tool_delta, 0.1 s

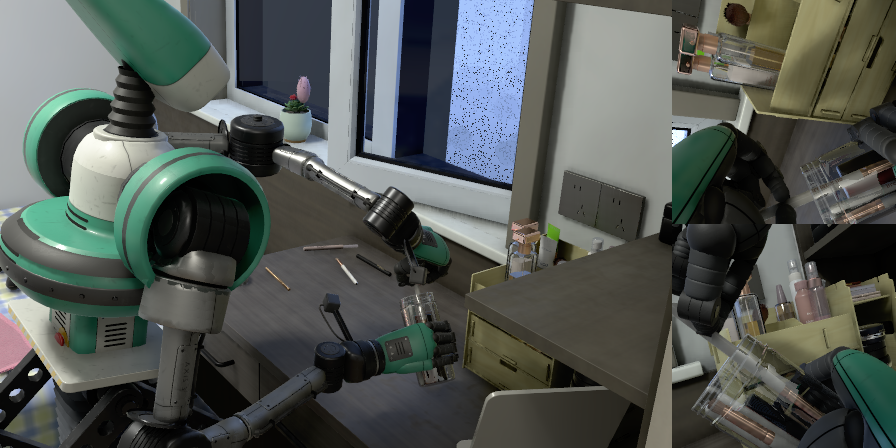R 192 687 1227, 52 39 76, 81 -51 -29, 28, tips 15 21 123, 21 68 124, 3 59 124, -12 64 121, -27 78 109. L 157 600 1257, -19 85 49, -93 0 -37, 0, tips 18 -36 106, 19 -54 108, 7 -44 67, -10 -42 60, -22 -41 54. Base. Camera 781, 1 37 93, 100 -3 0

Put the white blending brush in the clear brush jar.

R500500500500500500486t501528494i500485496m501489494r501494498l500499500 L497500499500500500501t500501500i500499500m500500499l500500500 B500500500
